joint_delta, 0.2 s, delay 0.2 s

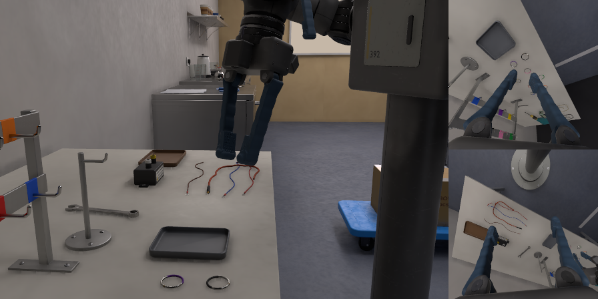R joints 112 34 -76 125 -103 125 -139, 327 -94 371, 0 0 -100, -19 98 0, 124. L joints 107 43 -112 99 -121 88 -130, 608 253 189, 26 11 -96, -33 94 2, 30. Camera 831 778 326, -35 -91 -23, -93 36 -1

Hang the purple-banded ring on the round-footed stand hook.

R499500500500500500500500 L377410497345413379589500
